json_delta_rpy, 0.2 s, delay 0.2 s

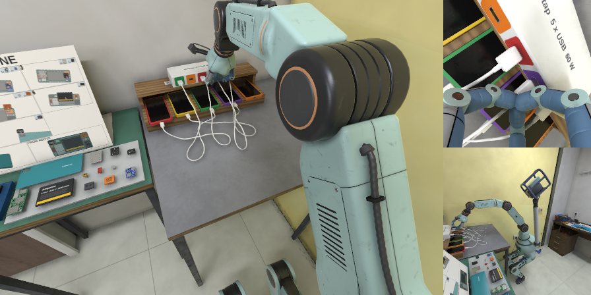R 712 -53 126, 53 -3 -85, 40 -88 28, 0, tips 0 -9 133, 5 3 131, -8 5 133. Base. Head -22 47. Camera 95 180 466, 63 -26 -73, -38 -92 0

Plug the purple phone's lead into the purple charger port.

{"arm": {"position": {"x": 7.5, "y": 0.4, "z": -0.7}, "rotation": {"roll": -0.1, "pitch": -1.0, "yaw": 0.1}}}
